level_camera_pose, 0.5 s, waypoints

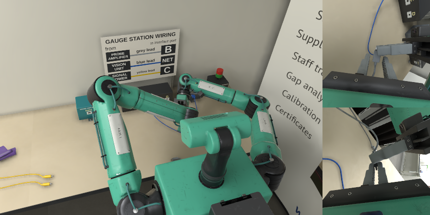R 126 948 946, -14 54 -83, -25 -83 -50, 9. L 146 949 925, 2 80 60, 37 -56 74, 32. Base. Camera 1927, 2 67 74, 100 -3 0
R532737486486554417475417450009 L537737481502580560537444574032 B500500500

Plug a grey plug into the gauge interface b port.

R532737486486554417475417450000 L537737481502580560537444574000
